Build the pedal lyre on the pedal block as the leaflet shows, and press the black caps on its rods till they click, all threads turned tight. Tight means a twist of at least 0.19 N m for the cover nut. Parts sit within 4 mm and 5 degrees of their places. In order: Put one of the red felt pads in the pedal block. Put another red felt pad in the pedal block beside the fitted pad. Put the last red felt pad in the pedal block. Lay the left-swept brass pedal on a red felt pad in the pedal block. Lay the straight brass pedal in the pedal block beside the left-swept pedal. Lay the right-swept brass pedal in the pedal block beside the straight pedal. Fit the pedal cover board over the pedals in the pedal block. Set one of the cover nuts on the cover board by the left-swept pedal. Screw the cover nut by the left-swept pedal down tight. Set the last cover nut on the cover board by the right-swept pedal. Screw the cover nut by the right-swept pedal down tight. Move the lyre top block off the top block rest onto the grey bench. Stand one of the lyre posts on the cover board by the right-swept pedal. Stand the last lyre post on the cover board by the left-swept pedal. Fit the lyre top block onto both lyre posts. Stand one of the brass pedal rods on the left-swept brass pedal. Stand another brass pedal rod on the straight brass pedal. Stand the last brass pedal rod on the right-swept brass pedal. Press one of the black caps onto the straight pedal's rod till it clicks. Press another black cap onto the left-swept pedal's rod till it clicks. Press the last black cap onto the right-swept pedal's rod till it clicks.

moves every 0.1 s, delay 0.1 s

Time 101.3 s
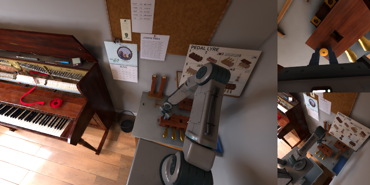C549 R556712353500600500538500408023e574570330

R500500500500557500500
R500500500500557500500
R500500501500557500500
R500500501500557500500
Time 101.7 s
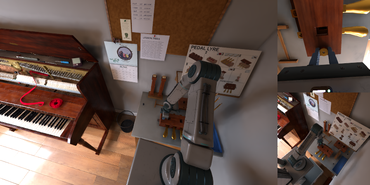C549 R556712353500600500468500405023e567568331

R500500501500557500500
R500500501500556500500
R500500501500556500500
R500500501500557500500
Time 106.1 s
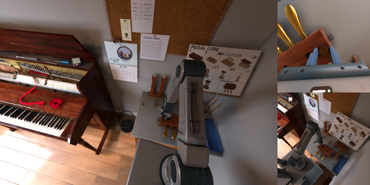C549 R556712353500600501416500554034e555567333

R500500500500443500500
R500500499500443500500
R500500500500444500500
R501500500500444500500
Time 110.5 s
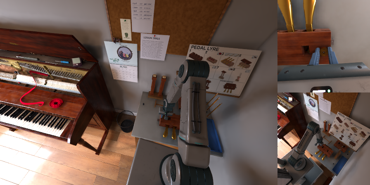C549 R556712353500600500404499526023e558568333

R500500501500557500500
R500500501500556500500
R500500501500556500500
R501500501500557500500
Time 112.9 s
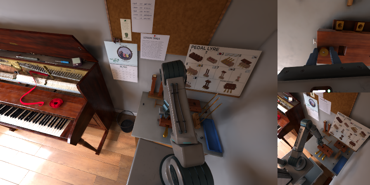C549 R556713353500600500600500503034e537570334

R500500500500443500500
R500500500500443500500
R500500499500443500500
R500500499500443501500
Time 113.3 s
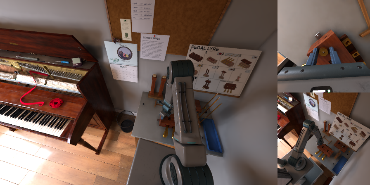C549 R556713354500600500566500575034e544569334

R500500500500444501500
R501500500500444500500
R500500500500444500500
R500499500500443500500
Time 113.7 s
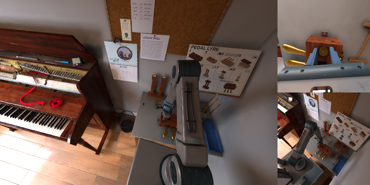C549 R556713353500600500481500598034e551568333

R500499500500443500500
R500500500500443500500
R500500500500444500500
R501500500500444500500
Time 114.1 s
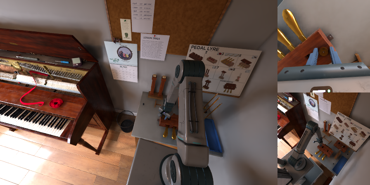C549 R556713354500600500421500562034e554568333

R500500499500444500500
R500500500500444500500
R500500500500443500500
R500500500500443500500
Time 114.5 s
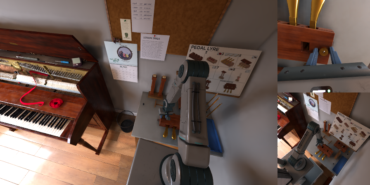C549 R556713354500600501401500487034e558568333

R500500499500444500500e517501498
R500500500500444500500
R501500500500444500500
R500500500500443500500
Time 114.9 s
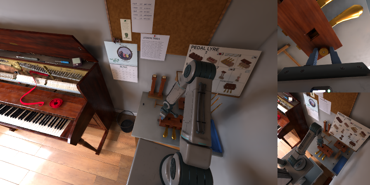C549 R556713353500600500441500419034e564568332

R500500500500443500500
R501500500500443500500
R501500500500444500500
R500500500500444500500
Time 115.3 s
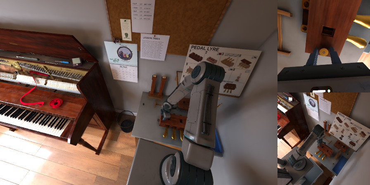C549 R556713353500600500519500402034e572570330

R500500500500443500500
R500500500500443500500
R500500500500443500500
R500500500500443500500
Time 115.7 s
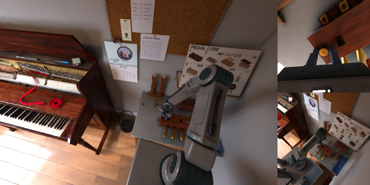C549 R556713353500600500589500454034e583573328

R500500500500445500500
R500500500500454500500
R500500500500465501483
R500500500500480500500
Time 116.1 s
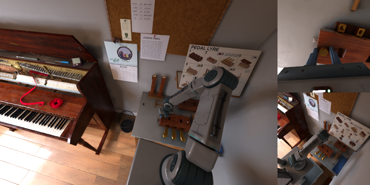C549 R556713353500600500599500514034e587575327

R500500500500492500500
hold
hold
hold
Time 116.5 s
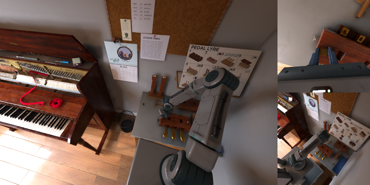C549 R556713353500600500597500526024e588576327

hold
hold
R500500500500513500500
R500500500500527500500
R500500500500542500500
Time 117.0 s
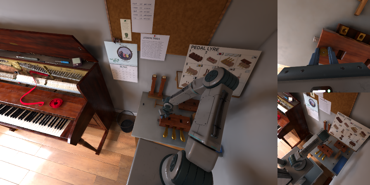C549 R556713353500600500599500514024e588576327

R500500500500551500500e489495503
R500500500500557500500
R500500500500558500500
R500500500500559500500
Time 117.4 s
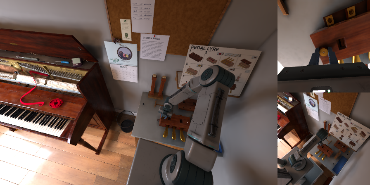C549 R556713353499600500583501445024e583573328

R500500500500558500500
R500500500500558500500
R500500500500558500500
R500500500500559500500
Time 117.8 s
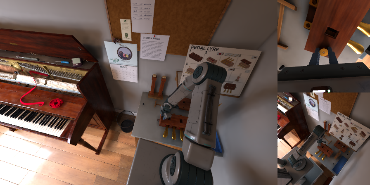C549 R556713353499600501516501401023e574570330

R500500500500558500500
R500500501499558500500
R500500501499558500500
R500500501500558500500
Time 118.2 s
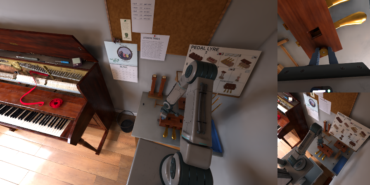C549 R556713353500600500430500428023e564569332

R500500501500558500500
R500500501500558500500
R500500501500558500500
R500500501500558500500
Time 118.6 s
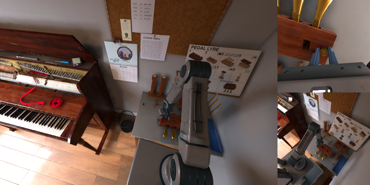C549 R556713353500600500400500493023e560568333

R500500501500558500500
R500500501500558500500
R500500501500556500500
R501500501500545500500
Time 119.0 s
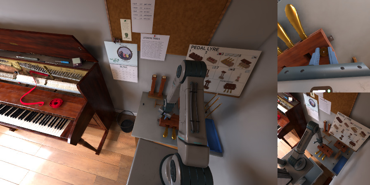C549 R556713353500600501427499568023e556568333

R501500501500534500500
R501500501500527500500
R501500501500526500500
R501500501500526500500
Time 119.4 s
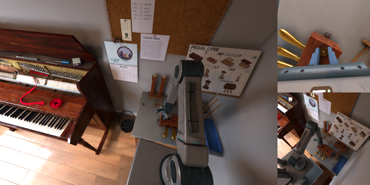C549 R556713353500600501468499595023e553568333

R501500501500526500500
R501500501500526500500
R501500501500526500500
R501500501500525500500
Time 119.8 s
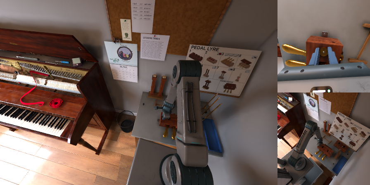C549 R556713353500600501505499600023e551568334

R501500500500525500500
R501500500500526500500
R501500500500526500500
R501500500500526500500
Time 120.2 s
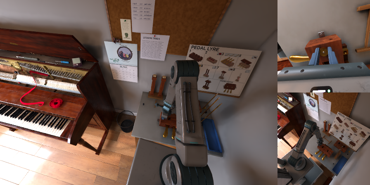C549 R556713353500600501541499591023e549568334

R501500500500525500500
R500500500500495500500
hold
hold
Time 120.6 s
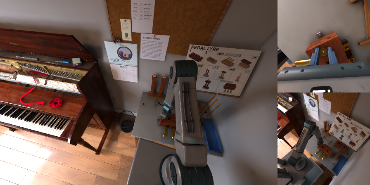C549 R556713353500600501551499586023e548569334

hold
hold
R500500500500504500500
R500500500500510500500
R500500500500515500500
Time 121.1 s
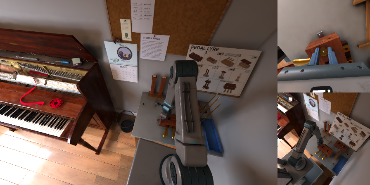C549 R556713353500600501552499585023e548569334

R500500500500515500500
R500500500500511500500
hold
hold
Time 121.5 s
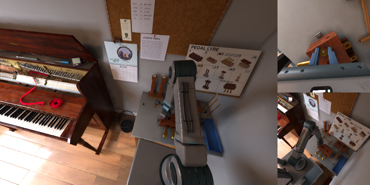C549 R556713353500600501564499577024e547569334

R500500500500501500510
hold
hold
hold
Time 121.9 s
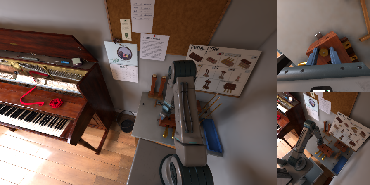C549 R556713354500600501565499576034e546569334

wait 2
R500494499
R500488499
R500486500
R500488500
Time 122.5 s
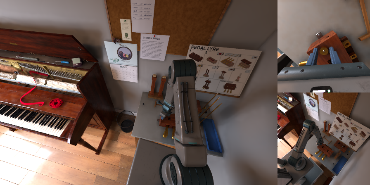C549 R556711353500600501566500575034e546567333

R500493500
R501497500
hold
hold
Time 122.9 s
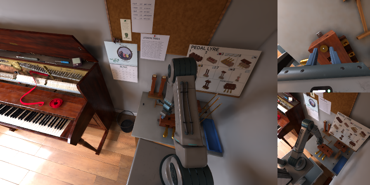C549 R556708353500600501566499575034e544564331

hold
R501500500500499500500
R503499499499497500500
R506497498499494499500
R509495497498490499500e492498499
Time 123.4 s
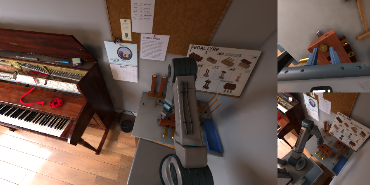C549 R557707353500600500563500577034e544564331

R512493497497486499500e488498498
R514491497497483498500e486498498
R517488496497481498500e485497497
R518485496496478499500e483497496
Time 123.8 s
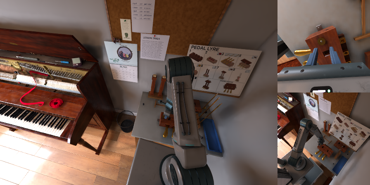C549 R562704352503600497546502589034e540563330

R519482497495475499500e481497495
R520478499495473499500e479496494
R520474500496472500500e478495493
R518470501496471501500e477495492
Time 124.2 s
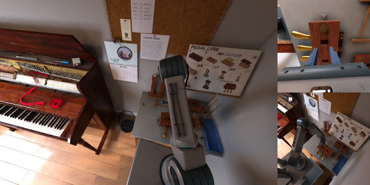C549 R570696351506599492512507599034e533562328

R516467501496469501500e477494490
R514465502497468501500e477494489
R513463502497468502500e477495489
R510460503498468503500e478494488
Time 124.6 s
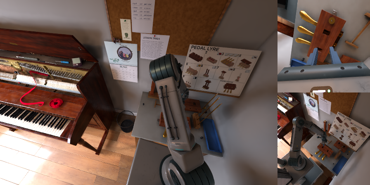C549 R576682352509599491468512594034e524559324

R507459504499469503500e479494487
R504459504500470503500e480494486
R501460504500470503500e481495486
R499462503500471503500e483495487
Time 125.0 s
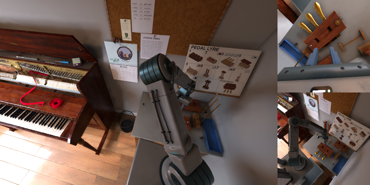C549 R579665353508599493431510572034e516556319

R498464503501474503500e484495488
R497466502502476503500e486496488
R496470502502478503500e488496489
R496474501502481502500e490497490
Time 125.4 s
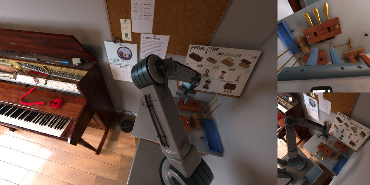C549 R578650354506600498409506542034e509554313

R496478501502485501500e492497491
R496483500501488501500e494498493
R497488500501491501500e496498496
R499493500e498499498
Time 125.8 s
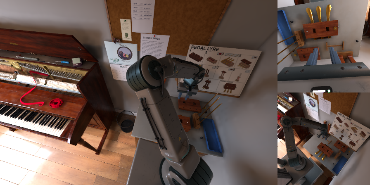C549 R576641355504600501402504522034e506552309

Re499500499
R500500500500500500500
R500500500
hold
hold
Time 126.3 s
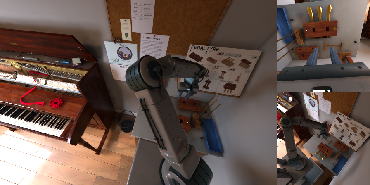C549 R576640355504600502402503519034e505552309

R500503500
R500508500e500508501
R500514499e500515500
R500519500e500520499
R500523500e501522501
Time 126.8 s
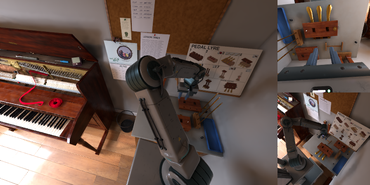C549 R576641355504600502402503519034e505552309

R500526500e501523502
R500526500e501523502
R500523500e501522501
R501520500e500521500
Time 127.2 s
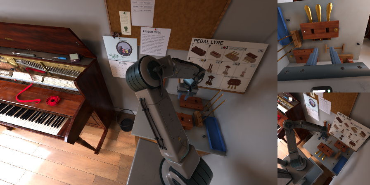C549 R576642355504600501402503519034e505553309

R501520500e500521500
R500521500e500521500
R500521500e500521500
R500519500e500521499
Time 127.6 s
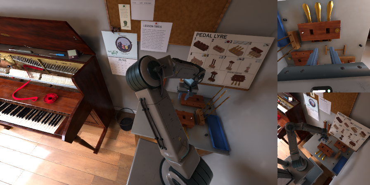C549 R576642355504600502402503519034e505553309

R500520500e500522499
R500522500e500522500
R500522500e501522501
R500521500e501521500
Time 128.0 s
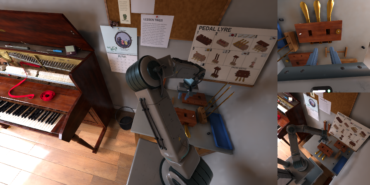C549 R576642355504600502402503519034e505552309

R500522500e500522500
R500522500e500522500
R500521500e500522500
R500521499e500521500
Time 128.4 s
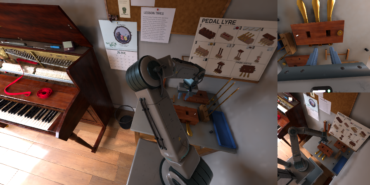C549 R576642355504600502402503519034e505554309

R500520500e500521500
R500518500e500520499
R500513500e500518498
Re500511498
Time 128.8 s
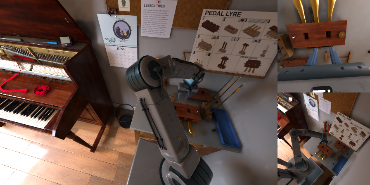C549 R576642355504600502402503519034e505552309

R500502500
hold
hold
hold
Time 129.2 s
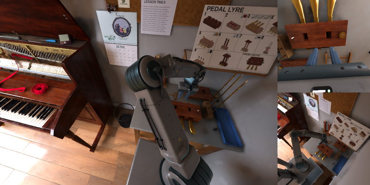C549 R576640355504600502402503519034e505552308

R502501500500499500508
R509506500501496496500
R519512500501493490500
R529518503500490483500
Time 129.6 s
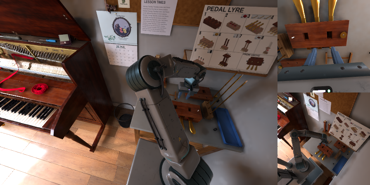C549 R577641355505600502402505517042e505552309

R537521507498487478500e489526518
R542520510494485476500e488535524
R544517512491485476500e490541527
R544514514489486477500
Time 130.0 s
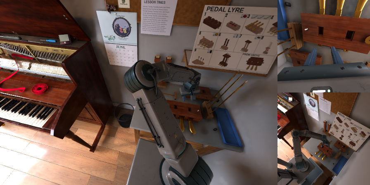C549 R591649357532595502405532500042e502561316

R543512516487486478500
R543510517485486480500
R542509518484487483500
R542509518483488486500e513547526
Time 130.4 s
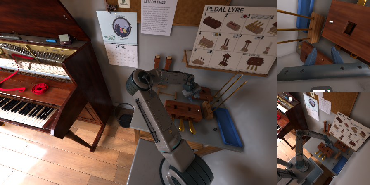C549 R609654363559580496422556474042e501579327

R541508519483488488500
R541507518482488490500
R541506518482489493500
R541506517483489496500
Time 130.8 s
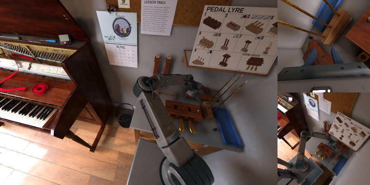C549 R626658371574567489439559447042e509596337

R540506517484489498500
R540506516484489501500e540514513
R540508516484489503500e544509511
R541508515485489506500e549501508
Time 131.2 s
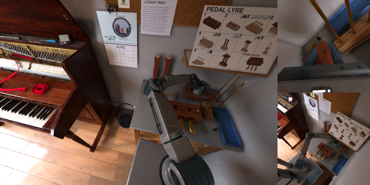C549 R644661379578561484451542424042e529605344

R540508514486488509500e553495505
R540509513487488511500
R540509513488487513500
R540509512490486516500
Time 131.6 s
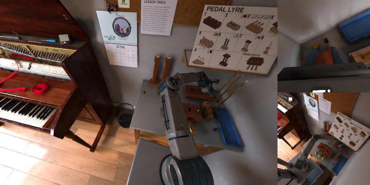C549 R659664384573566484460522411042e546603346

R538509511491486517500
R531506509494488515500
R521505506496491512500
R511502503499495507500
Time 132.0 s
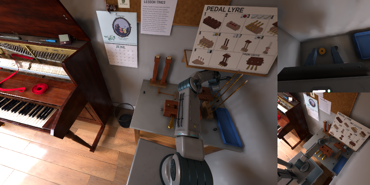C549 R674668389560579486474502403042e573602341

hold
hold
hold
R499509501
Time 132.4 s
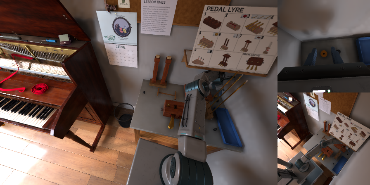C549 R677668389556582488479500402042e580602339

R498518502
R498525502
R499524502
R499520501
